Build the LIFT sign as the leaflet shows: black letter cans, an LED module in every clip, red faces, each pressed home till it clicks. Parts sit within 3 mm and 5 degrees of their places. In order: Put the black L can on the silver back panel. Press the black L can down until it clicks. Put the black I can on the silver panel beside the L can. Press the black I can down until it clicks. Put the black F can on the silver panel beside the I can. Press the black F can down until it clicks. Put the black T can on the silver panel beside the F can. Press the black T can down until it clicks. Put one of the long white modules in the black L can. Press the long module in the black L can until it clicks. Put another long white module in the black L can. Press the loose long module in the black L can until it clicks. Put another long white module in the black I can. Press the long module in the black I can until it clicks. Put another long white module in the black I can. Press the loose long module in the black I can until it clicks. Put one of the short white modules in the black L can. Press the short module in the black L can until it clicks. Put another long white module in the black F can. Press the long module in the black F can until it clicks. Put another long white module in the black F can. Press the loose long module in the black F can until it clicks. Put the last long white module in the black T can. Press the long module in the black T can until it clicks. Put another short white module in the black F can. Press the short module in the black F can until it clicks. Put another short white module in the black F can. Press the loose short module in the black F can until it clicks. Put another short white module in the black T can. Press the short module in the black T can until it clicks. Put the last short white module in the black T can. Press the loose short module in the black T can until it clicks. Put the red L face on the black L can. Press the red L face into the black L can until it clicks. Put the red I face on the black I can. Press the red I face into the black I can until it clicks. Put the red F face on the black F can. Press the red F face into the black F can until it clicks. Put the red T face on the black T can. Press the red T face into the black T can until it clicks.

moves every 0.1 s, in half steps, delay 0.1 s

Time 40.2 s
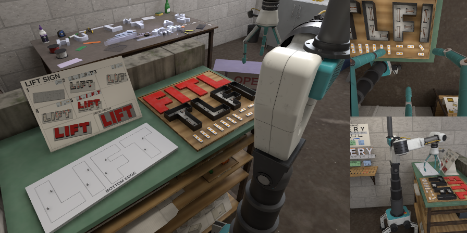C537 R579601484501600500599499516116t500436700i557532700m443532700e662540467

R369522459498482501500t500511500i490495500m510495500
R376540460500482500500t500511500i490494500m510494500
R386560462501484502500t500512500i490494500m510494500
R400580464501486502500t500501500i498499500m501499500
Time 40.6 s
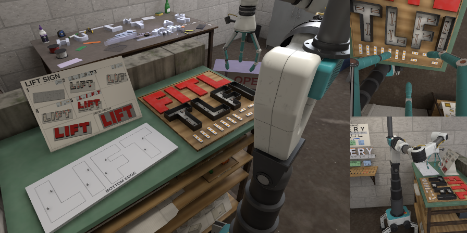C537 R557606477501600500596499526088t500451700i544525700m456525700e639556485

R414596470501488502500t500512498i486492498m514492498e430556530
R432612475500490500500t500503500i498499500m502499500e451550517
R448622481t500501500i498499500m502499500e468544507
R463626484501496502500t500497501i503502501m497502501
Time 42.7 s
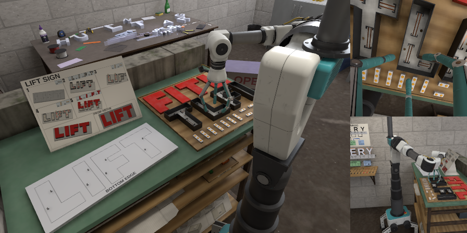C537 R538652471500600500594500535073t500457700i537522700m463522700e625576488

R501528497
R498528496
R498524496
R499516498
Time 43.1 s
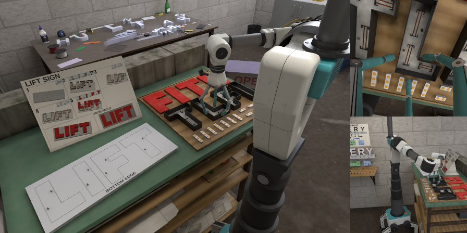C537 R538657471500600500594500535073t500457700i537522700m463522700e624577488

R501508497
hold
hold
hold
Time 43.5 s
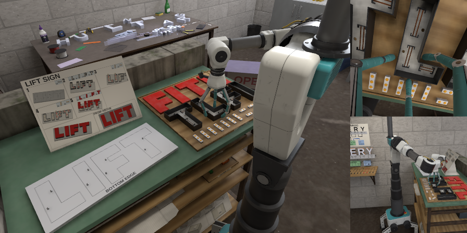C537 R538659471500600500594500535073t500457700i537522700m463522700e625578488

Rt500506500i495497500m505497500
Rt500511500i490494500m510494500
Rt500512500i489494500m511494500
Rt500503499i496498499m504498499
Rt500509497i488493496m511493496
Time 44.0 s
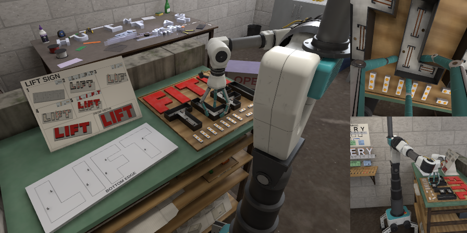C537 R538659471500600500594500535056t500466700i531518700m470517700e625578488

Rt500517495i477486493m522487493
Rt500522494i472483491m527485491
Rm526486492
Rt500520495
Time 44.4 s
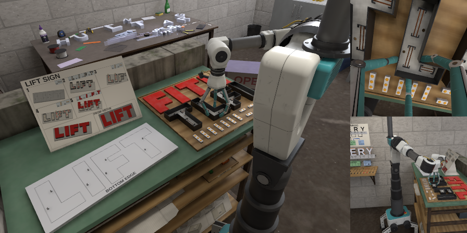C537 R538659471500600500594500535053t500468698i529518699m472516699e625578488

R499494498
R498486496
R498476496
R500466496
R501458497
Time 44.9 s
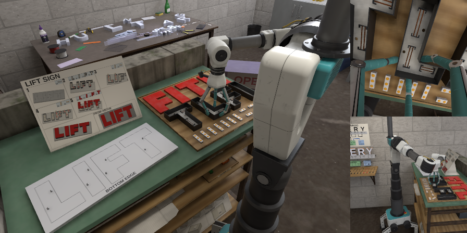C537 R538657471500600500594500535053t500468698i529518699m472516699e625577488

R501460497
R501466497
R499476498
hold
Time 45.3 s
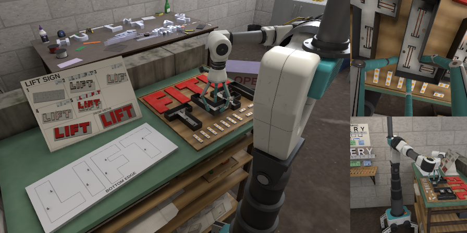C537 R538651471500600500594500535053t500468698i529518699m472516699e625575489

hold
hold
R501496497
R509496500500502500500 B500502503
R518496505 B500505506
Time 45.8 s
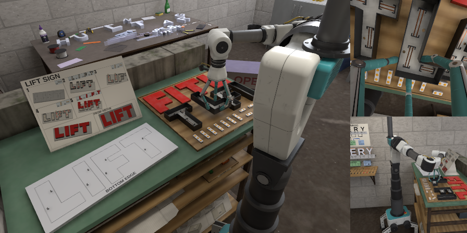C537 R538650471500600500594500535053t500468698i529518699m472516699e625575489

R523498507500504500500 B501506508
R517496503 B501505506
Rt500519496i473482491m526487492
hold
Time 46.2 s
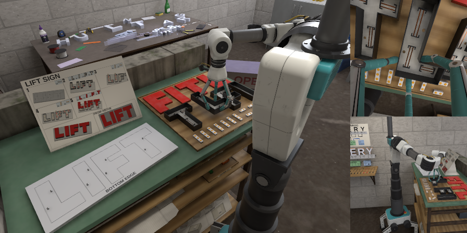C537 R538650471500600500594500535053t500468698i529518699m472517699e625572487

hold
hold
hold
hold
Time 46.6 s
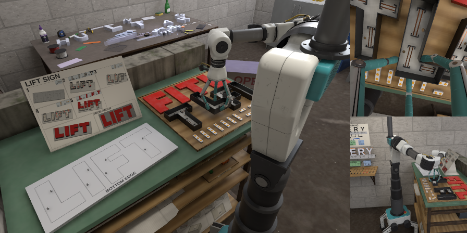C537 R538650471500600499594500535053t500468698i530517699m472517698e625572487

hold
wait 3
Ri472484491
hold
hold
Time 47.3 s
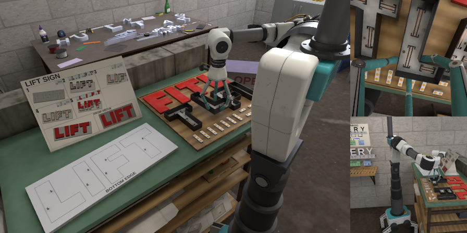C537 R538650471500600499594500535053t500468698i530517699m472517698e625572487

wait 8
R496490493
R489484487
R472484474
R452488457
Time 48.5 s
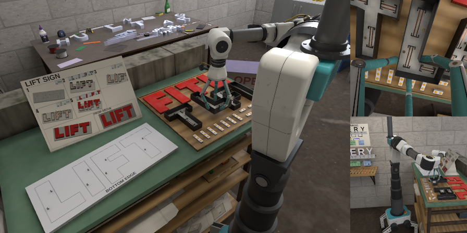C537 R537649470500600500594500535053t500468698i530517699m472517698e623573488

R430494438500498500500
R411496423
R400496413
R395496409502498499500i471483491
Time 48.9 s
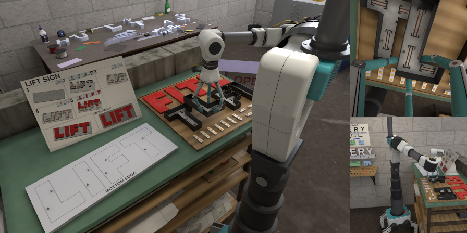C537 R525648460500600499593500536053t500468698i530517699m472517698e605583490

R395496409
R396498406500496500500e360538486
R395496407e362512487
R395498409501498502500e362504478
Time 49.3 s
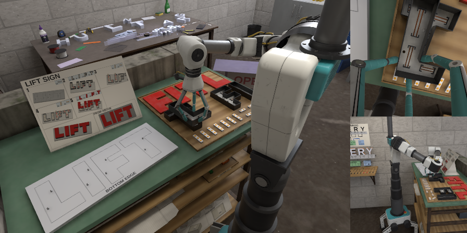C537 R507648444501600499593499537053t500468698i530517699m472517699e579590488

R395496409501498502500e363490475
R397498408e366486467
R395496409501498502500
R395498409501498502500
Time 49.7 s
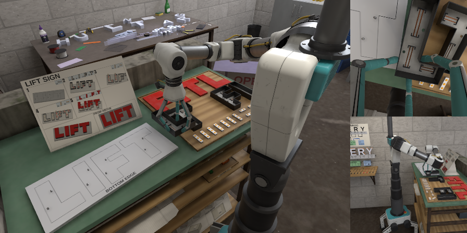C537 R489648429501600499592499538053t500468698i530517699m472517699e554588482

R395498407501496502500
R395498407
R395496407
R395498409501498502500
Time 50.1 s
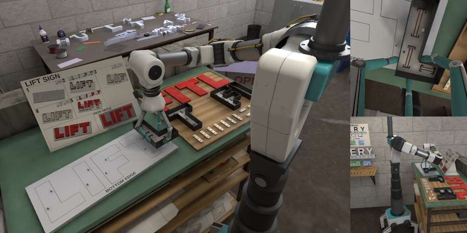C537 R471648413501600500592499540053t500468698i530517699m472517699e534588470

R395496409
R397496408
R397496408499498503500
R395498409
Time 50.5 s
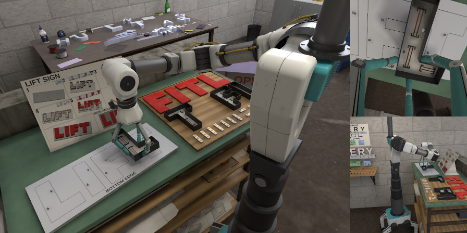C537 R452648398501600500591499540053t500468698i530517699m472517698e517586453

R395498409
R395498409501498502500
R395498407502496504500e432470369
R398498409e439456365
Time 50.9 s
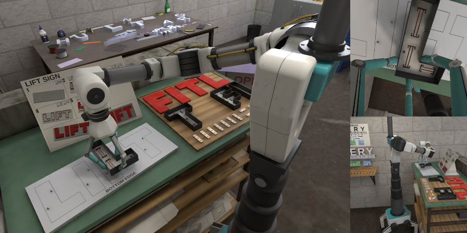C537 R434648382501600499591499541053t500468698i530517699m472517698e503580433

R419498426500498504500e450432398
R452494457e468436442
R478494486
hold
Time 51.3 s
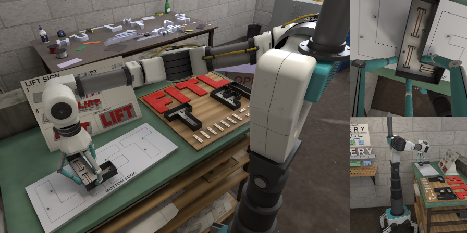C537 R421648371501600500590499543053t500468698i530517699m472517698e497571419

Rt501518496i471483490m525487493
R504498500499500503500
hold
hold
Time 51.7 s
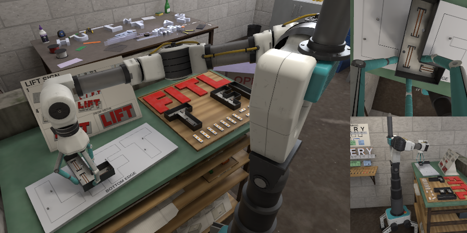C537 R421648371499600499590501543053t500468698i530517699m472517699e497571420

hold
R504496503
R505496511 B499502502
R506496522500502500500 B498505505
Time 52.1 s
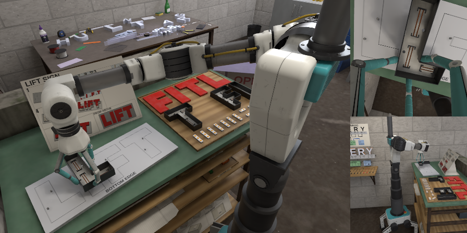C537 R421648371499600499590501543053t500468698i530517699m472517699e497571420

R507498532500504500500 B496508507
R509498540502506499500 B495510509
R512498548 B494512511
R514498556502506499500 B494513513
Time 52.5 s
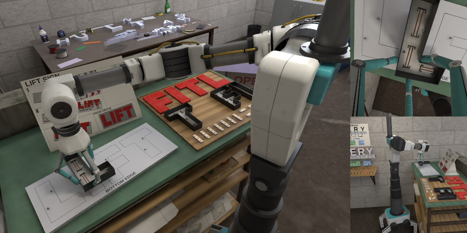C537 R421647371499600499590501543053t500468698i530517699m472517699e496572420

R514498560500506500500 B494514513
R515498562500506500500 B494514513
R515498562500506500500 B494514513
R515498557502506499500 B494512512
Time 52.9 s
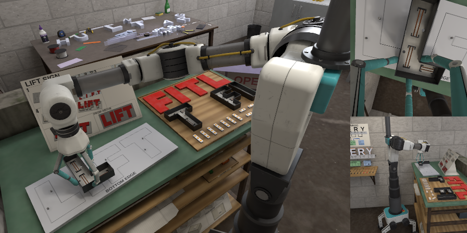C537 R421648370499600499590501543053t500468698i530517699m472517699e495572422

R512498552502506499500 B495511511
R510498544 B496509509
R509496533500504500500 B497507506
R507496523 B498504504
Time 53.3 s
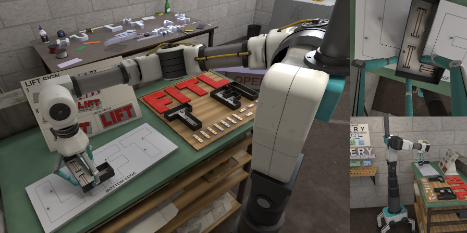C537 R421648370499600500590501543053t500468698i530517699m472517699e494572423

R507496514
R506498513 B500501502
R507498514500502500500 B500502503
R511498517 B500503506
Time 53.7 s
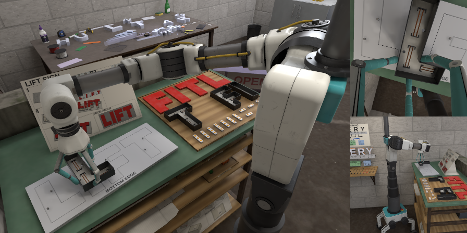C537 R421648371499600499590501543053t500468698i530517699m472517699e494573424

R512498521500504500500 B501504509
R515498526500504500500 B501505512
R517498534500506500500 B501506514
R519498540502508499500 B502507515
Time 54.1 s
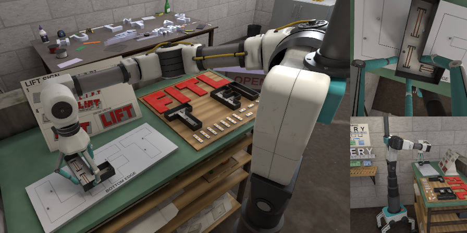C537 R421648371499600499590501543053t500468698i530517699m472517699e493573425

R523496547502508499500t501518496i470484489m524487493 B502508517
R524498553502510499500 B502508519
R528498558500510500500 B502509521
R532498560500510500500 B502509523
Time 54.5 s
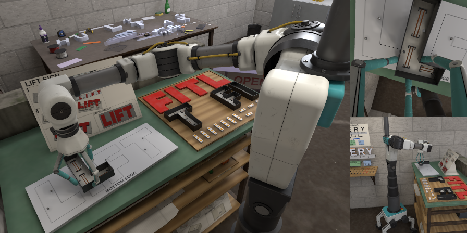C537 R421647370499600500590501543053t500468698i529518699m471516699e489573428

R532498565500510500500t501518496i472483490m525489493 B502510524
R532498567499512498500 B502510524
R533498568501512497500 B502511524
R533498568502512499500 B502511524
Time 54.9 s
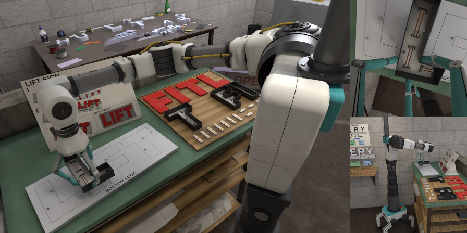C537 R421648370500600499590501543053t500468698i529518699m471516699e486574431

R533496568502512499500 B503511525
R533498568500512500500 B503510524
R531498567500512500500 B502510524
R532498565500510500500 B502510523
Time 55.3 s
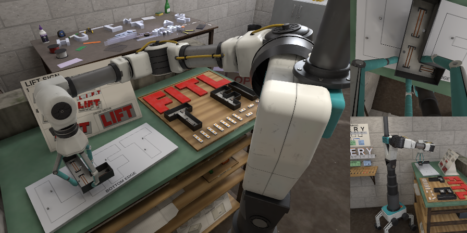C537 R420648370499600499590501543053t500468698i529518699m471516699e484574434

R530496561502510499500 B502509522
R527498556502510499500 B502509520
R525498552502508499500 B501508518
R523496547500508500500 B502507516
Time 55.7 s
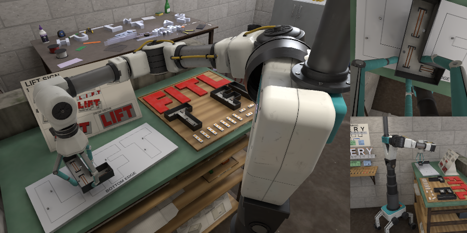C537 R420648370499600500590501543053t500468698i529518699m471516699e481574435

R522496540500506500500 B502506515
R518498536500506500500 B501506513
R514498529 B500505510
R512496521500504500500t501517496i473482490m525490493 B501503508
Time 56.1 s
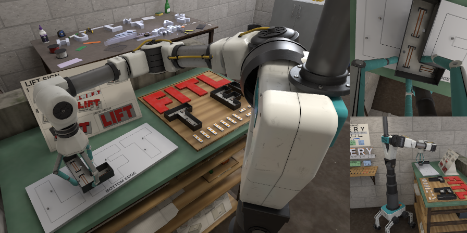C537 R421648370499600499590501544053t500468698i529518699m471516699e481574436

R509496514 B501502505
R504498509
hold
hold
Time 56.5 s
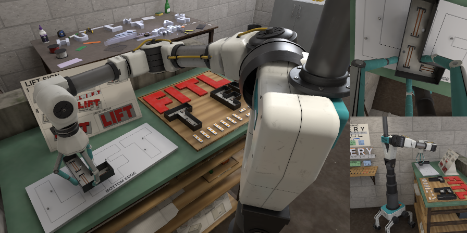C537 R421647371499600499590501543053t500468698i530517699m472517699e481574437

hold
R501498497
hold
hold
R494498492t501517496i471483490m524488493
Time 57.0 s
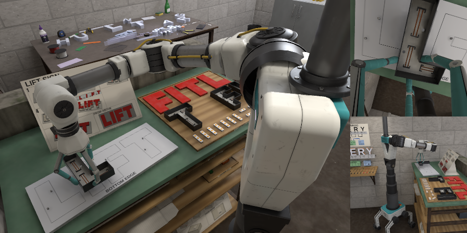C537 R421647371499600499590501543053t500468698i530517699m472517699e481574437

R485498483t501517496
R467496469t501517496
R451496455t501517496
R432496438t501517496
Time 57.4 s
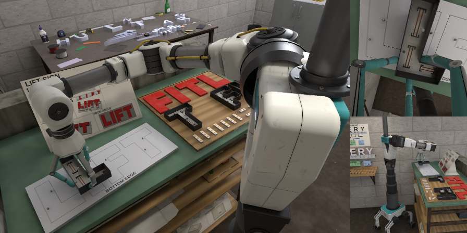C537 R416647367500600499590501543053t500468698i529517699m472517699e477573432

R418498428503498501500t501517496
R418498428t501517496
R432498438t501517496
R451498455t501517496
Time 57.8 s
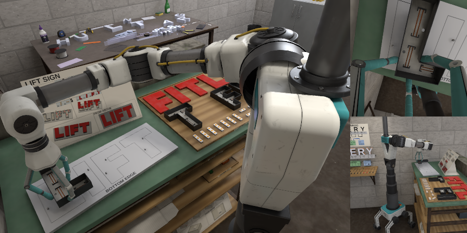C537 R402648355500600500590500544053t500468698i529517699m472517699e467572416

R470498470t501517496
R484498486t501517496
R495498494t501517496
Rt501517496
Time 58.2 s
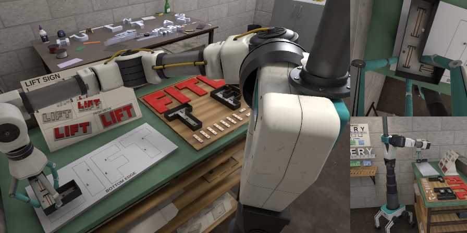C537 R398648352500600500590500544053t500468698i529517699m472517699e465572411

Rt501517496
Rt501517496
Rt501517496
R503502496502500499500t501517496i471484490
R505506496504502498500t501517497
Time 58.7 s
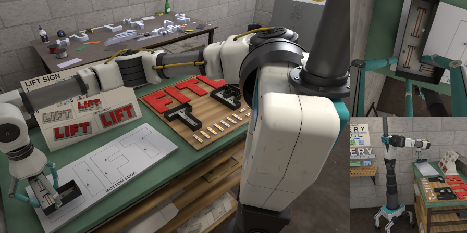C537 R398648352500600500590500544053t500468698i529517699m472517699e465572411

R505518496t501517496
R503528496t501517496
R502532499502500499500
R502530499
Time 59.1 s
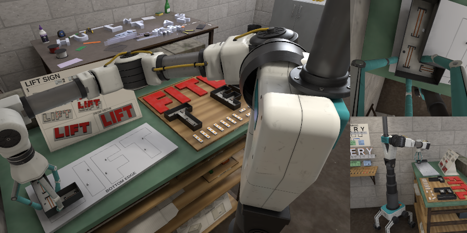C537 R399652352501600501590499543053t500468698i529517699m472517699e465574410

R501522497
R503516496
R503510496
R503506496
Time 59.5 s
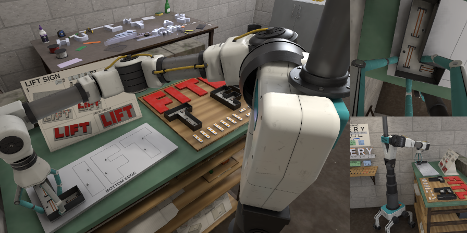C537 R399656352501600502590499543053t500468698i529517699m472517699e465575409

R501504497
R501502497
hold
hold
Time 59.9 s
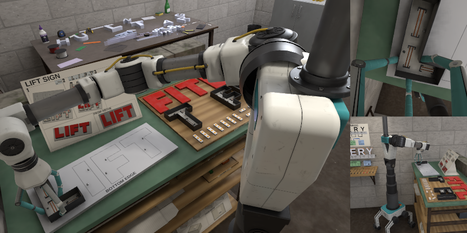C537 R399657352501600502590499543053t500468698i529518699m472517699e465576409

R501500497500500500500t501513497i478487493m518491495
Rt500504499i493495498m506497499
Rt500499500i501500500m499500500
Rt500499500i501500500m499501500
Rt500498500i501501500m499501500
Rt500498500i501501500m499501500
R502496499
R504490498
R504478498
